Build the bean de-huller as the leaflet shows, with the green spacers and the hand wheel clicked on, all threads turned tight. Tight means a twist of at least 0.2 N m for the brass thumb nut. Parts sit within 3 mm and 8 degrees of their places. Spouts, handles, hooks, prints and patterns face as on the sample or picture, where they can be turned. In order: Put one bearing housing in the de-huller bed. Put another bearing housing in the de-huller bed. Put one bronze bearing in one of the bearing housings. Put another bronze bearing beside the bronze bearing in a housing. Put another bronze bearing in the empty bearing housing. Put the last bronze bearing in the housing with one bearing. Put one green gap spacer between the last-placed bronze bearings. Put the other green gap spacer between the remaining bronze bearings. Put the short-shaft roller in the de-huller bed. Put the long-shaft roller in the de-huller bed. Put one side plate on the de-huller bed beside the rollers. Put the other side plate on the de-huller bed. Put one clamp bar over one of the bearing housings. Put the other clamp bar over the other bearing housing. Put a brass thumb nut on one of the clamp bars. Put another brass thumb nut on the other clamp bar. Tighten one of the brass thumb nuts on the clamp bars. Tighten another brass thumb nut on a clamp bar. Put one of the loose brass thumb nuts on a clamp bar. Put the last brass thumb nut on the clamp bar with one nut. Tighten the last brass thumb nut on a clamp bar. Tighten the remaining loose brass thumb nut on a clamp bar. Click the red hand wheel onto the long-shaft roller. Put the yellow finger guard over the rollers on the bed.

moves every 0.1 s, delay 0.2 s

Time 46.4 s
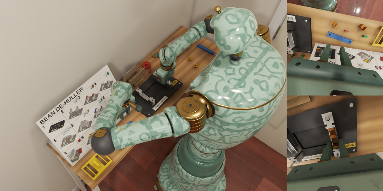C556 R530809482500600501565499576022e587743522 L477795414500600500437500423029e467718346

R517487541500476499500 L515518493500458501500
R520497550500472499500 L515519493500459501500
R522504553500469499500 L516519493500461500500e501508501
R522506553500468500500 L514517494500467500500
R523506554501466500500 L508510496500480500500
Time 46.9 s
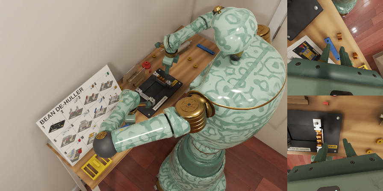C556 R537801498500600500535500594047e599736530 L485806410500600500509500400029e468723345

R523507554501466500500 L504503498
R522507553500467500500 L501500499500499500500
R522506552500468499500
R522506552500469499500
R521506549500472500500
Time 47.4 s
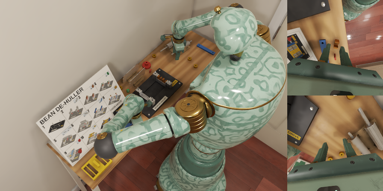C556 R549804526500600500476500597047e618734533 L489810408500600500539500408029e468726345

R517505540501479500500
R512503528501486500500
R507501515501492500500
hold
hold
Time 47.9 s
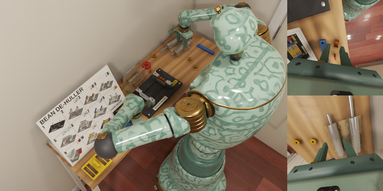C556 R558807549501600500437500578047e625733534 L489810408500600500539500408029e468726345

hold
L501504498500498500500
L502509497500497500500
L502515497
L501518498
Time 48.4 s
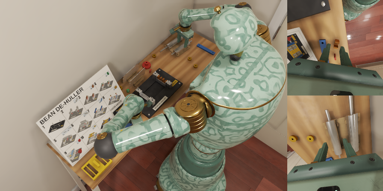C556 R559807551501600501435500576047e626733534 L489811408500600500539500408029e468726345

L500513500
L500506500
hold
hold
L500500499500500500482
